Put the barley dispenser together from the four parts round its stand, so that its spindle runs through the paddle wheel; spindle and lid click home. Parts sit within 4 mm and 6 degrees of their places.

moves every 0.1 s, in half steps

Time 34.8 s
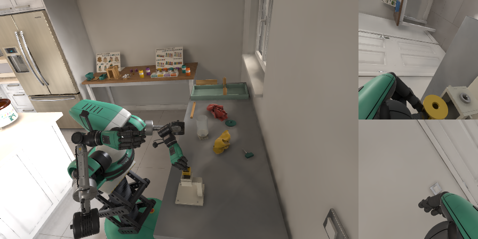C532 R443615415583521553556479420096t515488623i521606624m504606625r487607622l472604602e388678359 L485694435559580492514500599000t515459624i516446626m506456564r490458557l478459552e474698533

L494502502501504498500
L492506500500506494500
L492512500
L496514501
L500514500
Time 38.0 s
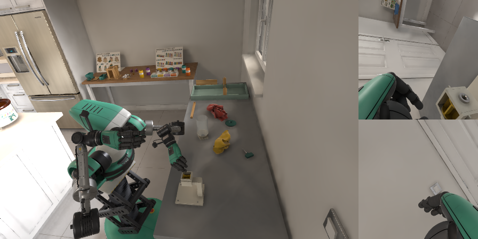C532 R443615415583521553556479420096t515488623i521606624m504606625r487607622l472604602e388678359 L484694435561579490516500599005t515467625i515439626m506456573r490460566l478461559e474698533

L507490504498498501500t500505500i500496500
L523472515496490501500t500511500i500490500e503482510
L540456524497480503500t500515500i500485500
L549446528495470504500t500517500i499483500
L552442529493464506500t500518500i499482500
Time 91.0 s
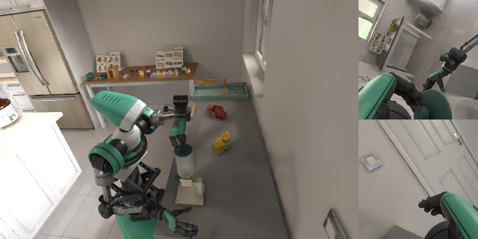C532 R489722383597521515520479404096t515488623i521606624m504606625r487607622l472604602e367754428 L484658435526595484554500584018t515472624i524440625m506440625r490457556l478458551e487666524

L500514500
L500514500
L500516500
L500520500t502483495m500504499
L502522499
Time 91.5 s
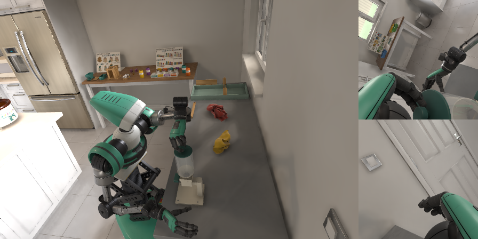C532 R489722383597520515520479404096t515488623i521606624m504606625r487607622l472604602e367754428 L484660435527595483554500584018t514472624i523440625m506440624r490457556l478458551e488668525

L502520499
hold
L503508497i499509498m500508497
L503498497
L501490498
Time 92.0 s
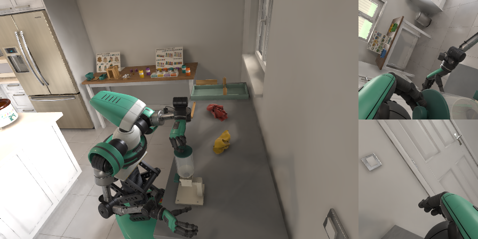C532 R489722383597521515520479404096t515488623i521606624m504606625r487607622l472604602e367754428 L484660435527595484554499584018t514472624i524440626m506438625r490457556l478458551e487668525

L501486498
L500486500
Lt501484496i498510496
hold
hold
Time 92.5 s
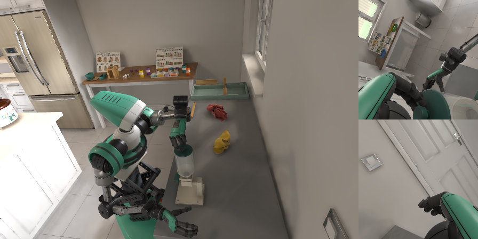C532 R489722383597520515520479404096t515488623i521606624m504606625r487607622l472604602e367754428 L484658435526595484554499584018t514472624i525440626m506439625r490457556l478458551e487666524

hold
L498498501
L498500501
L498504501
L500508500
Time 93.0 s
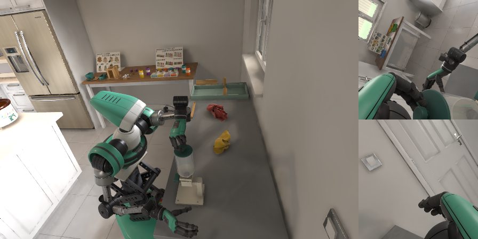C532 R489722383597520515520479404096t515488623i521606624m504606625r487607622l472604602e367754428 L484659435526595484554499584018t514472624i525440625m506439625r490457556l478458551e487667524

L500508500
L500506500
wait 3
Lt502488497i498507498m500506498
L500500500t501496499i499502499m500502499
L500498500t500501500i500499500m500499500
L500496500t500501500i500499500m500499500
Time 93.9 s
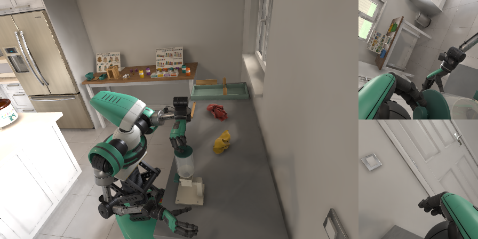C532 R489722383597520515520479404096t515488623i521606624m504606625r487607622l472604602e367754428 L484660435526595484554499584020t513474624i524439626m506437625r490457556l478458551e487667524

L500484500t500502500i500498500m500498500
L501472502t500502500i500498500m500498500e493476498
L502454506t500505500i500493500m500493500r500501501l500501501e488466495
L505446511t501510500i500487500m500488500r500501502l500500503e488458501
L515448531t501514500i500483500m500484500r500502506l500501503e493458519
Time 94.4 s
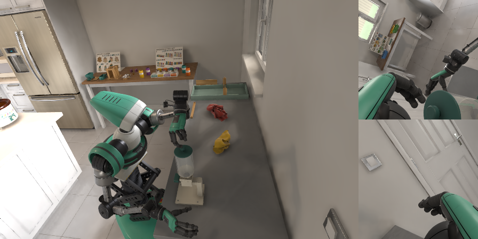C532 R489722383597520515520479404096t515488623i521606624m504606625r487607622l472604602e367754428 L485650436526595484554500584038t514481624i524428626m506427625r490458557l478459553e485661523

L529460552t501517501i499482500m500483500r500501504l501503504e502466539
L539468564t501518501i499482500m500483500r500503504l501502505e507476556
L541476565t501518500i499482500m500483500r500502504e508484552
L536478563t501517498i500485500m500483500e508490543
L532484555t500511498i500490499m500485499l500500502e507498533
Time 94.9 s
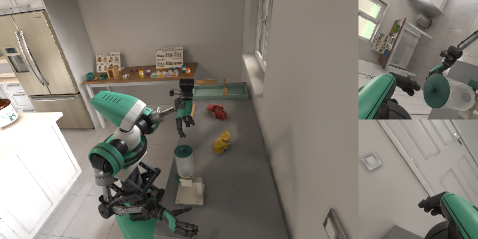C532 R489722383597520515520479404096t515488623i521606624m504606625r487607622l472604602e367754428 L494644452526595483554500584094t515509624i524399626m506400626r490461564l479461558e486656535

L528484548i500493498r500499501e504498530
L524486541m500496500r500499501
L516490527r500499501
hold
hold
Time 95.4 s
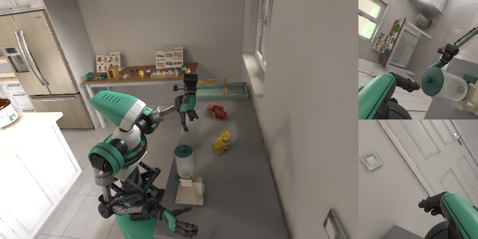C532 R489722383597521515520479404096t515488623i521606624m504606625r487607622l472604602e367754428 L498641459526595483554500584096t515512623i523399626m506393626r490460566l478461560e487655540

hold
hold
hold
hold
hold
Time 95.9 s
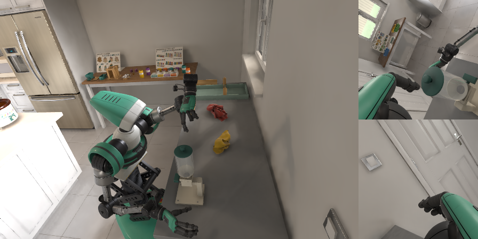C532 R489722383597520515520479404096t515488623i521606624m504606625r487607622l472604602e367754428 L498641459526595484554499584096t515512623i523399626m506393626r490460566l479461560e487655540

hold
hold
hold
hold
hold
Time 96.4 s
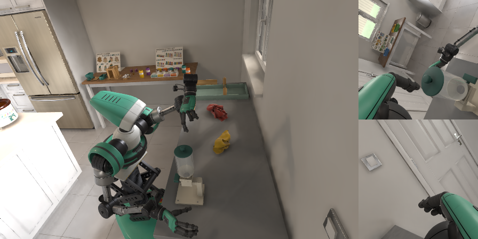C532 R489722383597520515520479404096t515488623i521606624m504606625r487607622l472604602e367754428 L498641459526595484554499584096t515512623i523399626m506393626r490460566l478461560e487655540

done
